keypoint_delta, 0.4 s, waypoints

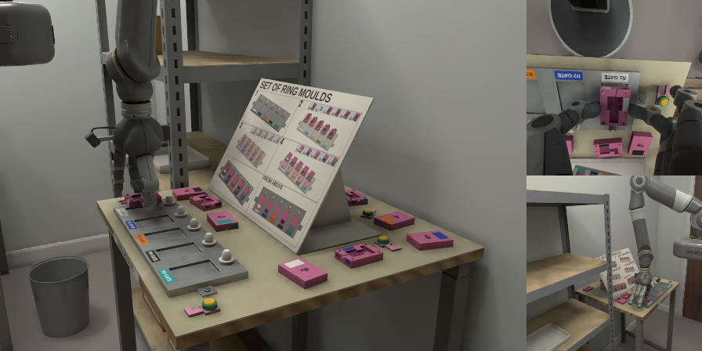R -256 339 976, -1 100 3, -46 -3 89, 40, tips 0 -32 158, 30 100 173, 0 31 160, -30 107 171. Base. Camera 376, 0 28 96, 100 0 0

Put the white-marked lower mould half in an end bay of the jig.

R501503499493500514506500488t500503499i500500500m500495498r500505497 B500500500
